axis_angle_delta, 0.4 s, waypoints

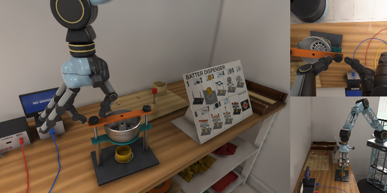R 760 66 230, -1 0 -100, 64 77 0, 35, tips 0 -30 176, 30 123 158, 0 28 178, -30 123 159. Camera 465 406 520, 32 -82 -47, -93 -37 2

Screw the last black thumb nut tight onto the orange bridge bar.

position: -0.1 0.0 0.0; rotation: 0.01 0.00 1.00 44.3; gripper: 3.5; thumb: 0.0 0.1 0.0; index: 0.0 0.3 -0.2; middle: 0.0 0.0 0.0; ring: 0.0 0.2 -0.2
